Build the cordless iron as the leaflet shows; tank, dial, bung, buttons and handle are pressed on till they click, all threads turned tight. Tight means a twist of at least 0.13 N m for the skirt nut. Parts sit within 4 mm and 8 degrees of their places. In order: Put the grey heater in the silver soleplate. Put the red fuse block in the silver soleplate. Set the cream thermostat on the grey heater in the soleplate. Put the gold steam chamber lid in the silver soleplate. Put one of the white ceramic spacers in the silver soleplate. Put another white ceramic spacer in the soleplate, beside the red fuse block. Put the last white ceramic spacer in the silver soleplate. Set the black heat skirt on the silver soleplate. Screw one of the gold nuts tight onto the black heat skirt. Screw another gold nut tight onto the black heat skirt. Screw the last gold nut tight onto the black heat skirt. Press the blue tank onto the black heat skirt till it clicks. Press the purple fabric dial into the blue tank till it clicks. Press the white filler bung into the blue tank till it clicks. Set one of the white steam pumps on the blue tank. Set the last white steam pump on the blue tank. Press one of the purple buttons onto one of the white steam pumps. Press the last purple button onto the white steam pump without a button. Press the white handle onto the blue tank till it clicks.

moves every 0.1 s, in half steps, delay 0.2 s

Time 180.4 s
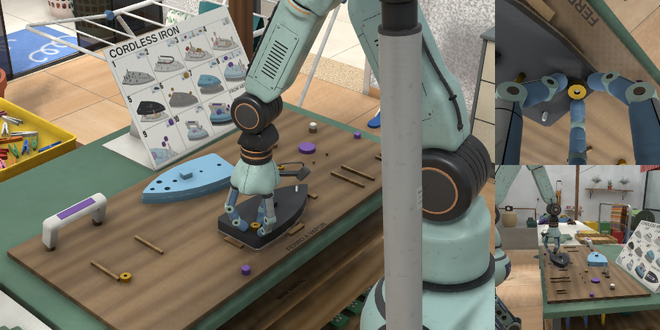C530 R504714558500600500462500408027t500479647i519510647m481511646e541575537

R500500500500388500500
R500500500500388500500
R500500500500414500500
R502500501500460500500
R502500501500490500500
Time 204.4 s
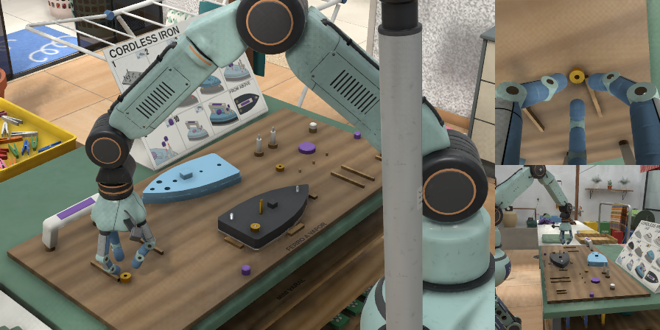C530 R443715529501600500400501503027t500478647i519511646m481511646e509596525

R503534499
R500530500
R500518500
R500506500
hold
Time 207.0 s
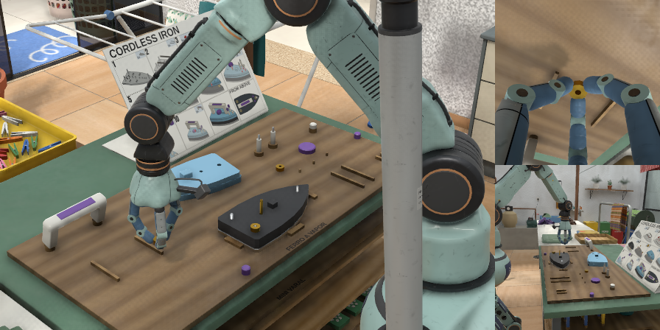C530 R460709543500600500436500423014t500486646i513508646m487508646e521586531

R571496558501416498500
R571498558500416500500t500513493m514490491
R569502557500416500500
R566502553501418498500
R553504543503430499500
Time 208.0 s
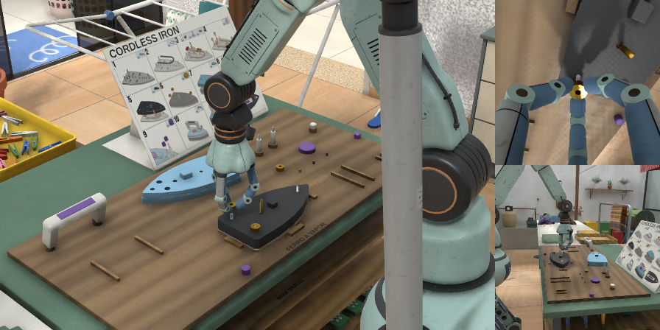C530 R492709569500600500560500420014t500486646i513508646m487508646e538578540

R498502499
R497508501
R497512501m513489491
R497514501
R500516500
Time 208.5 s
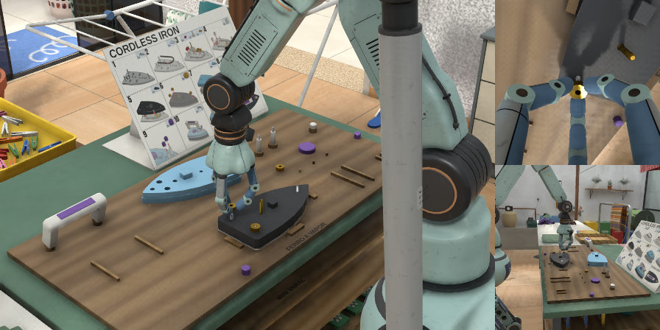C530 R492710569500600500560500420014t500486646i513508646m487508646e537578540

R500516500
R500516500500506500500
R503514499500544500500i489492494m515492492
R503512499500586500500
R502510501499606502500
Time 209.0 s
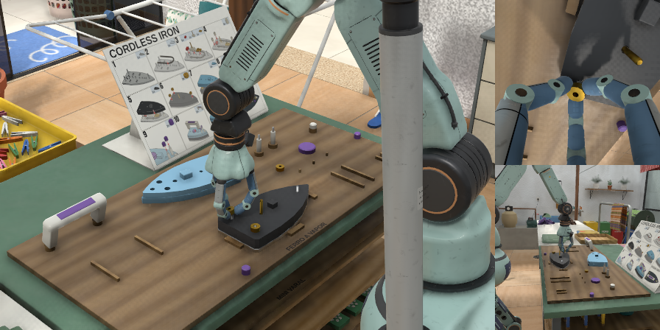C530 R491712569500600500556500417013t500485647i511508644m486506645e535580542

R500506500499610502500
R500500500500610500500t500514493i489489494m512490493
R500498500500608500500
R500500500500608500500
R503498499500608500500i487490492
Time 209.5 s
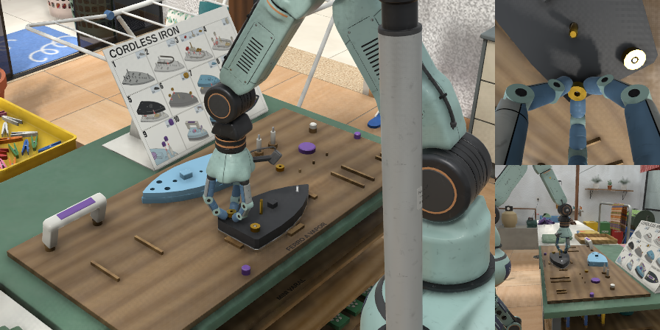C530 R492714569500600500462500407014t500486646i513508646m488508645e535580542

R503498499500610500500
R501500498499610502500
R501500498499608502500
R501498498500608500500
R499498497500608500500m511489493
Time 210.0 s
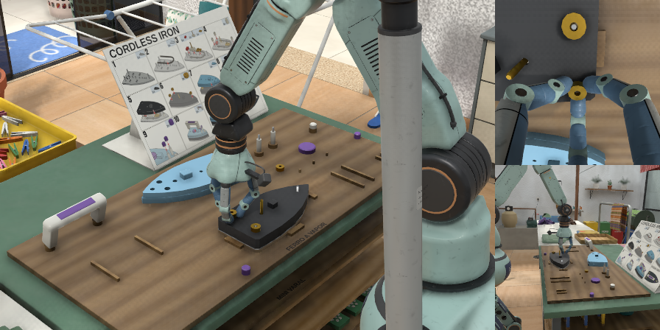C530 R492714569500600500401500484013t500485647i513508646m488508645e535580542

R499500497499610502500
R498500499499608502500
R498498499500608500500
R496498498500610500500i488489492
R496500498499610502500
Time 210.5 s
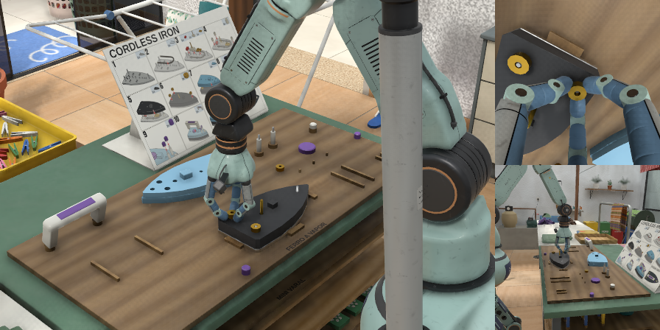C530 R492714568501600500442500581013t500485647i513508646m487508646e535580542

R496500498499610502500
R496498498499608502500
R496498500502608501500
R496500500502608501500i489489492m511488492
R496500500501610503500
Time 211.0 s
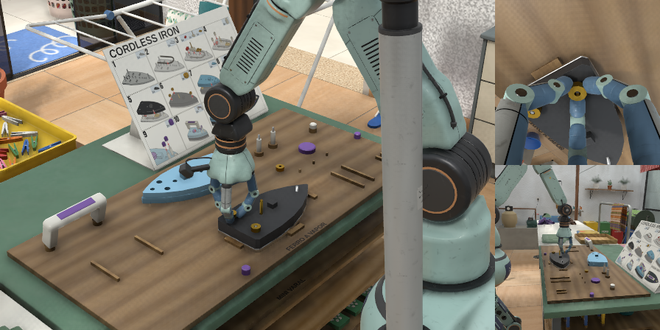C530 R492714568501600500539500592013t500486647i512508646m487508646e534580542

R496498500499610502500
R496498500499608502500
R495500502502608501500
R497498503502608501500
R497498501500602500500t500511495i491491494m508492495
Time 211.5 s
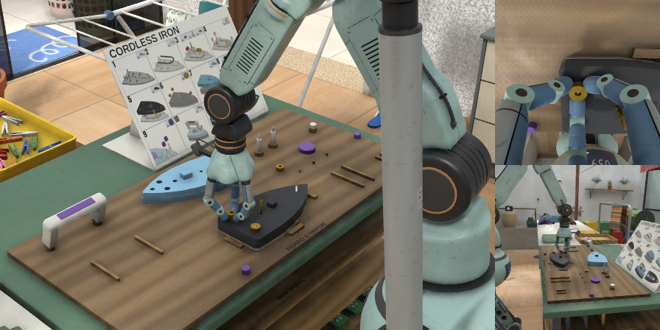C530 R492714568500600500597500525014t500486646i513508646m487507646e534580542

R497500501499564502500t500504498i497497498m503497498
Rt500499500i500501500m499501500
R499498502500504500500t500497500i502502500m497502500
Rt500495500i503502500m496503500
hold
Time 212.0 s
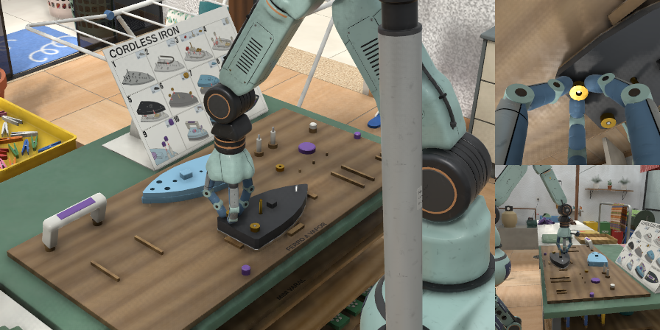C530 R491714568500600500594500467017t500485647i515509647m486508646e534580542

Rt500496500m498501500
hold
R501500498500492500500i501500500
R501500498500454500500t500499500m499501501
R503498499500412500500
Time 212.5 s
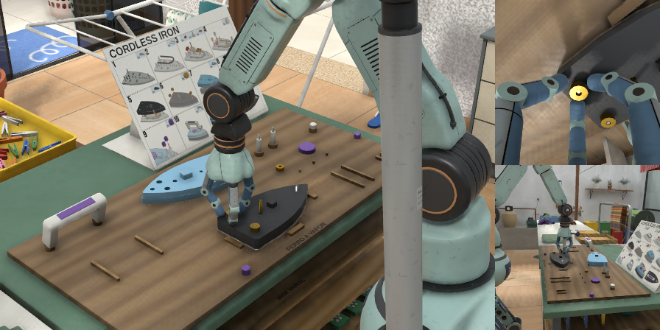C530 R491714569500600500594500467025t500479647i518511647m482510646e534580542

R502498501500392500500
R500498500502390501500
R500500500502388501500
R500500500501388498500
R500500500501390498500
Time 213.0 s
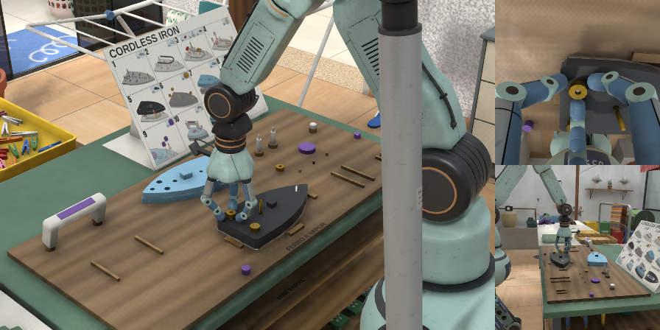C530 R492713568500600500587500550027t500479647i518511647m482511647e535580542

R500500500500388500500
R500500500500390500500
R500500500500388500500
R500500500501388498500
R500500500501388498500
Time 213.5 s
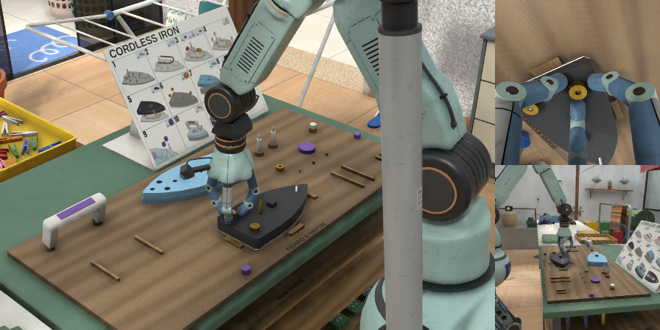C530 R492714568500600500502500600027t500479647i518511647m482511647e535580542

R500500500500388500500
R500500500500388500500
R500500500501388498500
R500500500501388498500
R500500500501390498500
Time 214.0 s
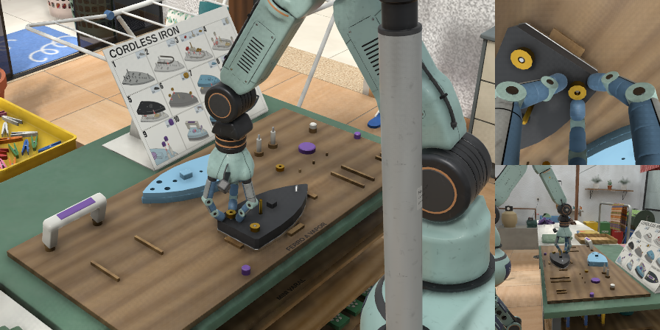C530 R492713568500600500414499551027t500479647i518511647m482511647e535580542

R500500500500388500500
R500500500500388500500
R500500500501390498500
R500500500501388498500
R500500500500388500500
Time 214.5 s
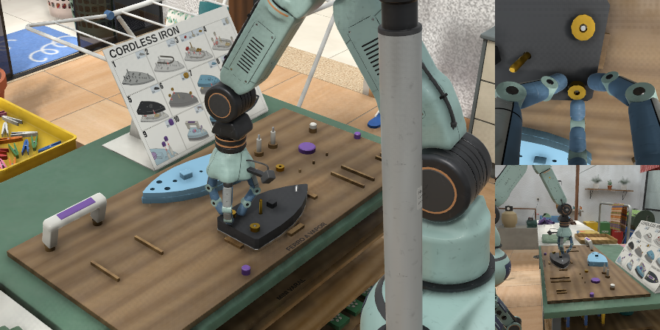C530 R492714568500600500413500451027t500479647i518511647m482511647e535580542

R500500500500390500500
R500500500501388498500
R500500500501388498500
R500500500500390500500
R500500500500390500500
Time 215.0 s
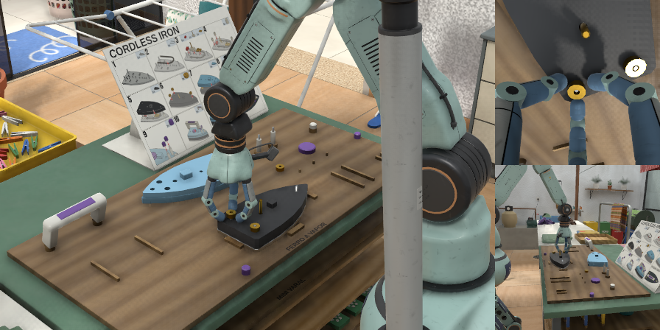C530 R492714568500600500509500400027t500479647i518511647m482511647e535580542

R500500500500396500500
R500500500500434500500
hold
hold
hold
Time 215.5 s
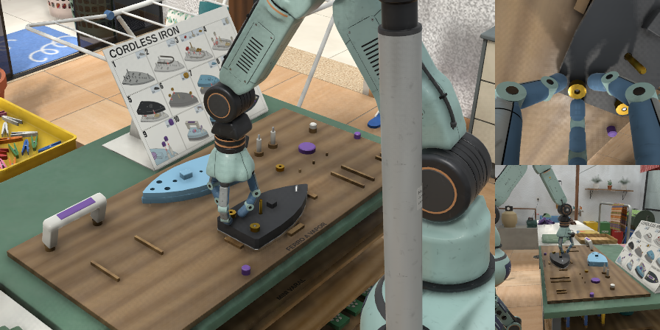C530 R492714568500600500571500430027t500479647i518511647m482511647e535580542

R499500502
R499500502500500500500t500505500i495497500m505497500
hold
Rt500505500
Rt500502499i496498498m504498498
R500500500500508500500t500505498i493496496m507496496
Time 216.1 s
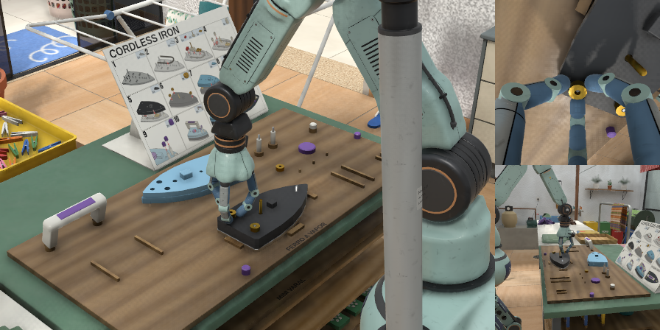C530 R492714569500600500571500430018t500483647i515509647m485509647e535580542

R500500500500546500500t500507497i490494495m509494495
R500498500500588500500
R500498500500606500500t500506497i490495495
R500498500500610500500t500507496i489495494m510493494
R500498500500612500500t500508496i487494493m511493494
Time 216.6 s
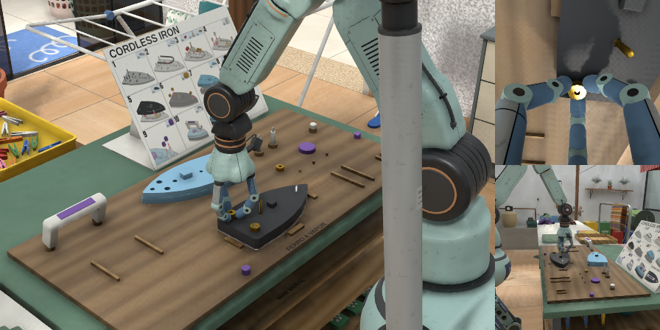C530 R492714568500600500535500406015t500485646i514507646m487508646e535580542

R500498500500612500500t500509496m512492493
R500498500499612502500
R500498500499612502500
R500498500500612500500
R500498500500612500500
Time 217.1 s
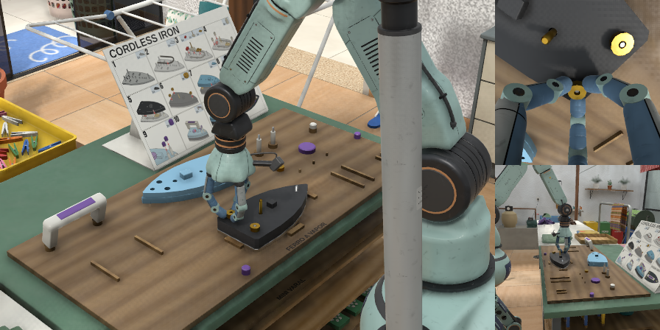C530 R492714568500600500429500430014t500485646i513507646m487508646e535580542

R500498500500610500500
R500498500500610500500
R500498500500612500500
R500498500499612502500
R500498500499610502500
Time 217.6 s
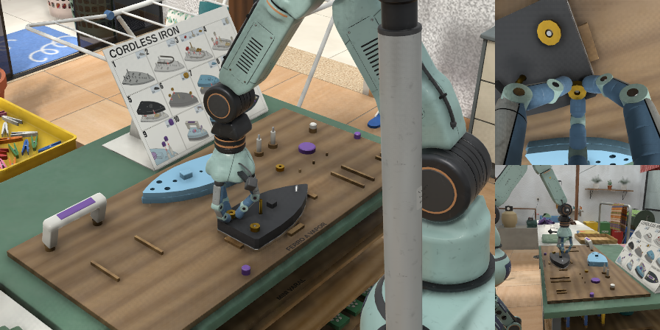C530 R492714568500600500404500527014t500485646i513507646m487508646e534580542

R500498500500612500500
R500498500500612500500
R500498500500610500500i487495493m511491494
R500498500499612502500
R500498500499612502500
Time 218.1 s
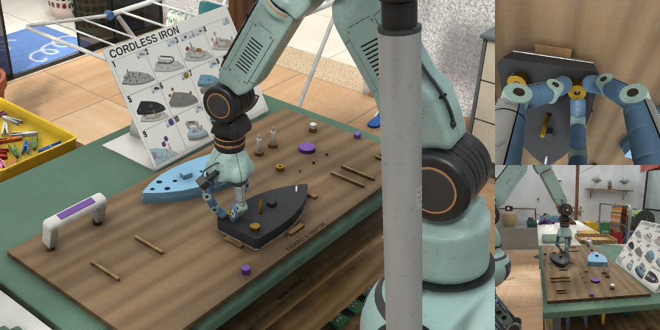C530 R492714569500600500464500593014t500485646i513507646m487508646e534580542

R500498500500610500500
R500498500500610500500
R501498498500612500500
R501498498500612500500
R500500500500610500500
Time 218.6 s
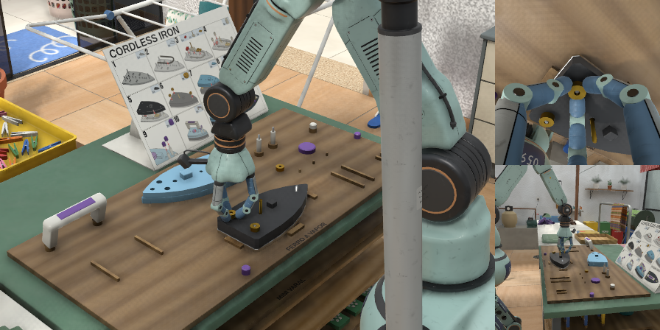C530 R492714569500600500563500578014t500485646i513508646m487507646e534580542

R500498500502610501500
R500498500502612501500
R500498500500604500500t500507497i491496496m509494495
R498498499500566500500t500502499i497498499m503498499
R498498499500524500500t500499500i501501500m499500500
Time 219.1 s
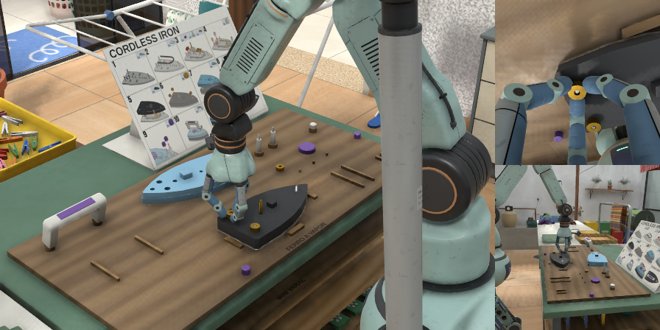C530 R492714569500600500599500486014t500485646i513508646m487507646e535580542

Rt500497500i502501500m497501500
R500500500t500496500i503502499m496501500
hold
Rm498501500
Rt500499500m498501500
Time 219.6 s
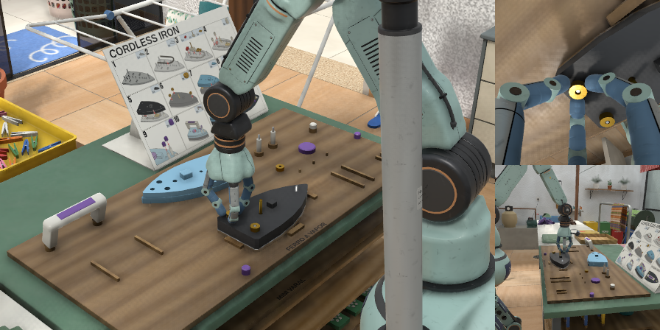C530 R491714569500600500594500467022t500481646i516509646m483509647e534580542

R500500500500492500500i501501501
R500500500500454500500t500499501m499501500
R500500500500412500500
R500500500500392500500t500499500
R500500500500390500500
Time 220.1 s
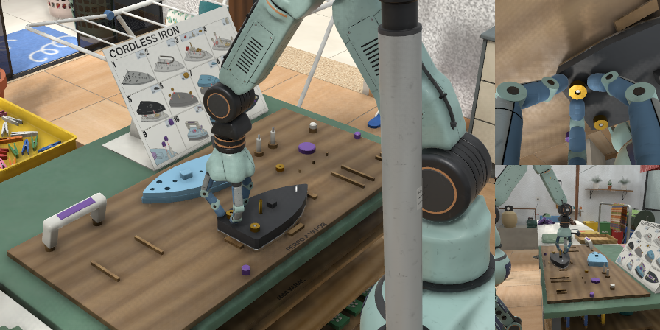C530 R492714569500600500600500490026t500480647i518511647m482510647e534580542

R500500500500388500500
R500500500500388500500
R500500500500388500500
R500500500500388500500
R500500500500388500500
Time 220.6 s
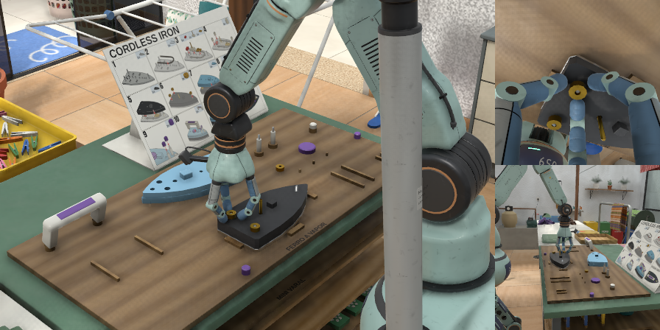C530 R492714568500600500559500581026t500479646i518511647m482511647e535580542

R500500500500390500500
R500500500501390498500
R500500500501390498500
R500500500500388500500
R500500500500388500500
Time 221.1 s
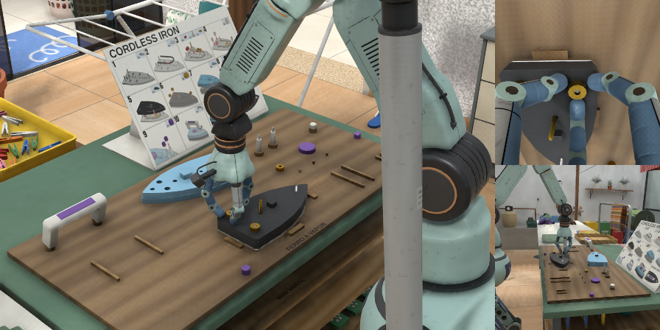C530 R492714568500600500451500587026t500479646i518511647m482511647e535580542

R500500500500390500500
R500500500501390498500
R500500500501388498500
R500500500500388500500
R500500500500390500500
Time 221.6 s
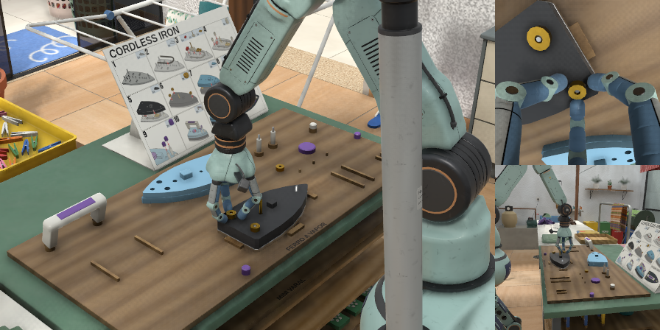C530 R492714568500600500400500501026t500479646i518511647m482511647e535580542

R500500500501390498500
R500500500501388498500
R500500500500388500500
R500500500500388500500
R500500500500390500500
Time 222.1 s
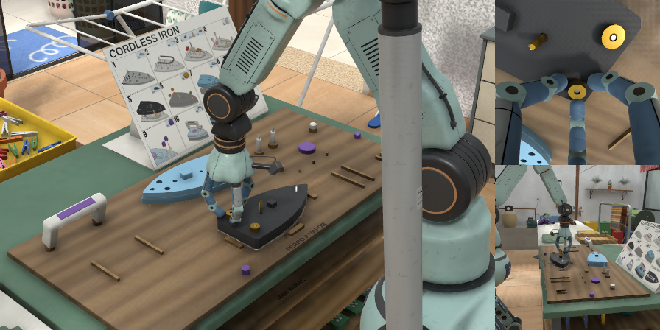C530 R492714568500600500449500414026t500479646i518511647m482511647e535580542

R500500500500388500500
R500500500500388500500
R500500500500388500500
R500500500502396501500
R500500500502436501500
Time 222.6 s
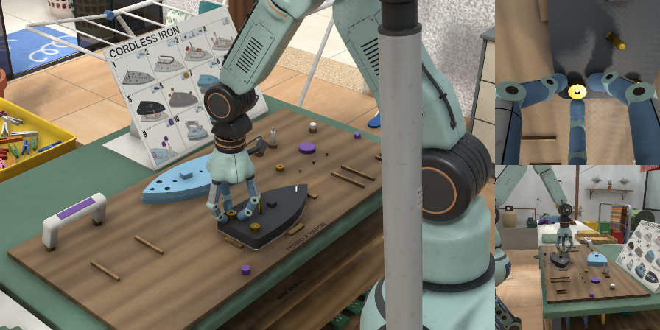C530 R492714568500600499539500408026t500479646i518511647m482511647e535580542

R500500500500478500500
hold
hold
Rt500504501i495497500m505497500
hold
Rt500505500
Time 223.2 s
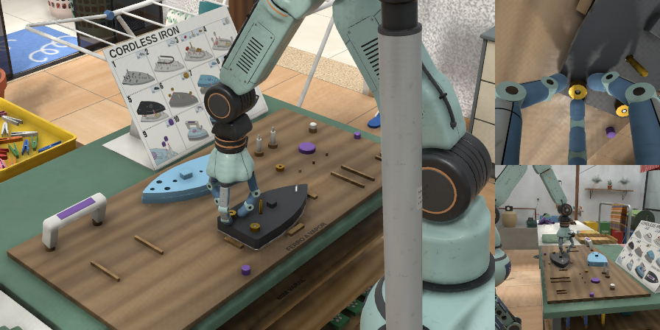C530 R492714568500600500572500430026t500479646i518511647m482510647e535580542

Rt500503498i496497498m504498498
R500498500500506500500t500506497i492495496m507496496
R500498500500546500500t500507497i491494495m509495495
R500498500500588500500t500507497i490494495m509495495
R500498500500608500500t500507497i489495494m509494495
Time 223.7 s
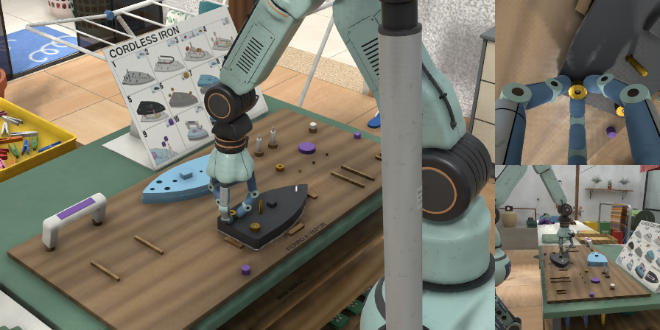C530 R492714568500600500570500429016t500484646i514508647m486508646e535580542

R502498501500612500500t500508496i487494493m510493494
R500498500500612500500t500510495i486494492m512492493
R500498500500612500500
R500498500500610500500
R500498500499610502500t500509496
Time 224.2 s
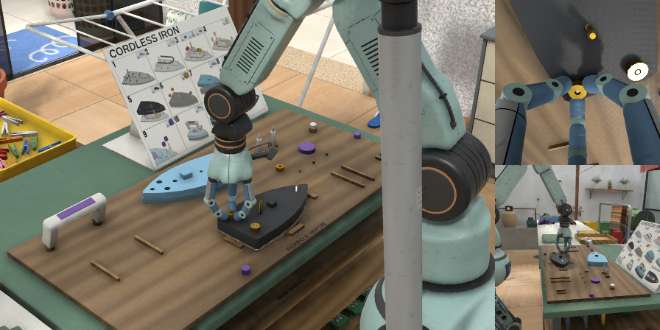C530 R492714569500600500483500401014t500484646i513507646m487507646e535580542

R500498500499612502500
R500498500500612500500
R500498500500612500500
R500498500499610502500
R500498500499612502500
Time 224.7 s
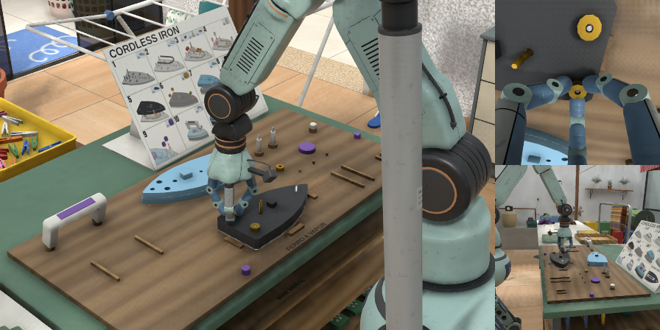C530 R492714569500600500406500465014t500485646i513507646m487507646e535580542

R500498500500612500500
R500498500500612500500
R500498500499612502500
R500498500499612502500
R500498500500612500500
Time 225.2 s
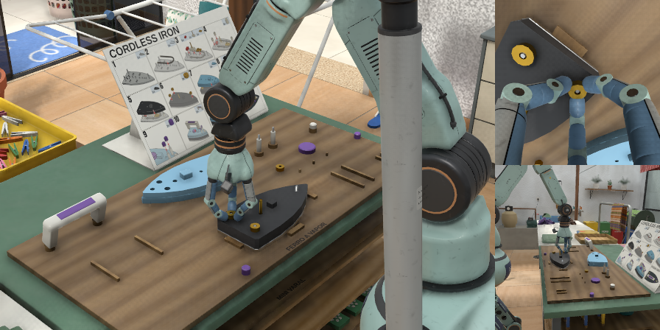C530 R492714569500600500429500570014t500484646i513507646m487507646e535580542

R500498500500610500500
R500498500499612502500
R500498500499612502500
R500498500500612500500
R500498500500612500500
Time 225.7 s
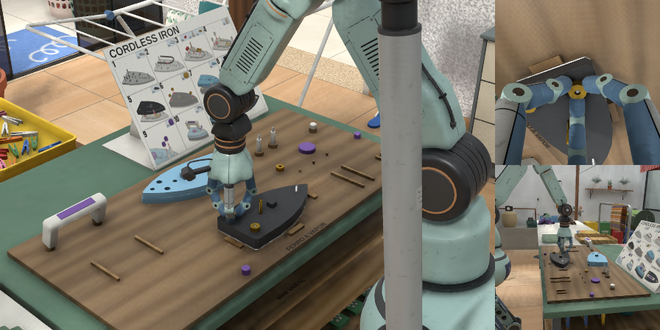C530 R492714569500600500515500599014t500484646i513507646m487507646e534580542

R500498500500612500500
R500498500500612500500
R500498500500612500500
R500498500502612501500
R500498500502604501500t500507497i489496495m509495495
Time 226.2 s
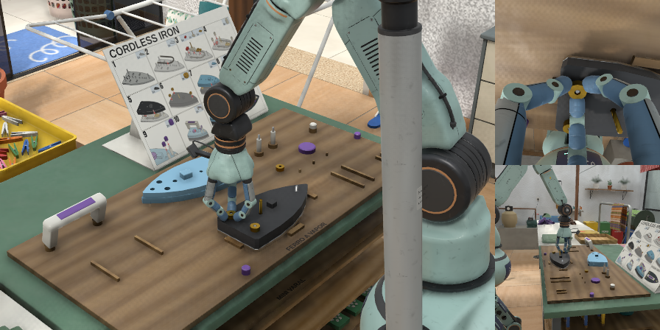C530 R492714568500600500593500536014t500485646i513507646m487507646e534580542

R500498500500566500500t500502499i496499499m503498499
Rt500499500i501500500m499500500
Rt500497500i503501500m497501500
Rt500496500i503502500m497502500
hold
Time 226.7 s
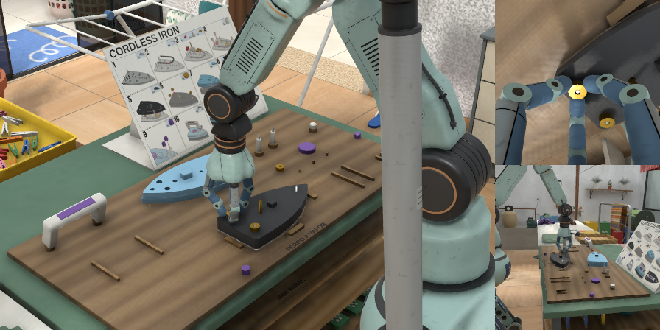C530 R492714569500600500594500467016t500484646i514508647m486508646e534580542

Ri502502500m498502500
Ri502501500m498501500
R500500500500492500500t500499500
R500500500500454500500m499501500
R500500500500414500500
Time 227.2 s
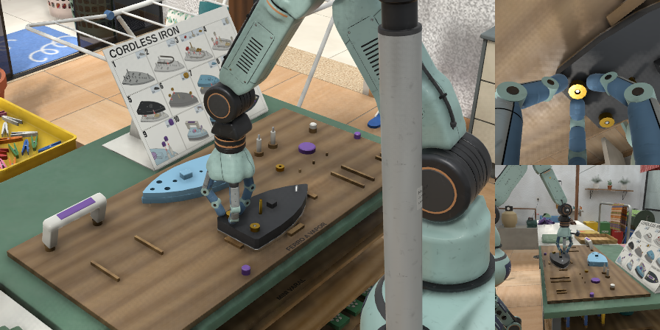C530 R492714569500600500595500469025t500480646i518510647m482510646e535580542

R500500500500394500500
R500500500500388500500
R500500500500388500500
R500500500500388500500
R500500500500388500500
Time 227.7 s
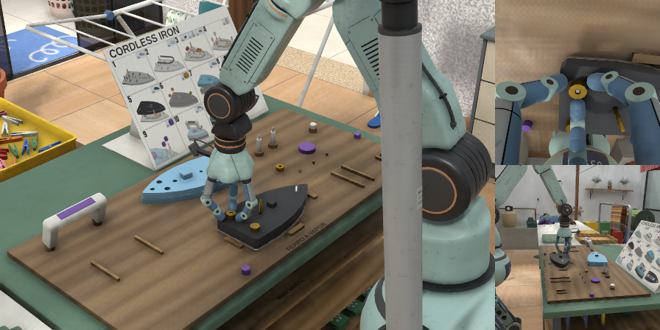C530 R492714569500600500587500550026t500479646i518510647m482511646e535580542

R500500500500390500500
R500500500500388500500
R500500500501390498500
R500500500501388498500
R500500500500388500500
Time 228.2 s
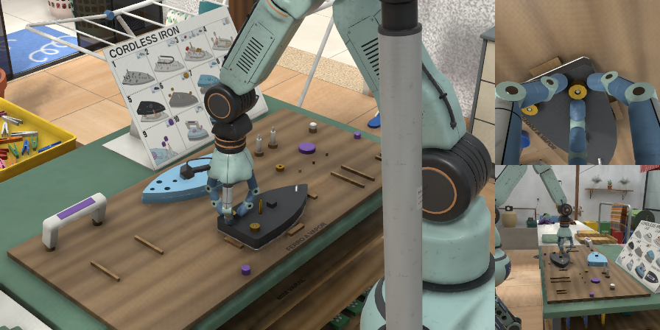C530 R492714568500600500501500600026t500479646i518510647m482511646e535580542

R500500500500388500500
R500500500500390500500
R500500500500388500500
R500500500501390498500
R500500500501390498500
